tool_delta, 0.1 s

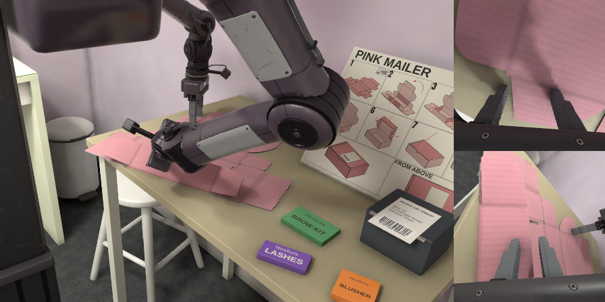R -139 496 936, -24 51 83, 29 -77 56, 24. L -70 537 1239, -1 100 -5, -23 -5 -97, 56. Base. Camera 551, 2 47 88, 100 -5 0

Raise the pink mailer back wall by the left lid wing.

R496491502502499500502 L501511504499500500499 B500500500
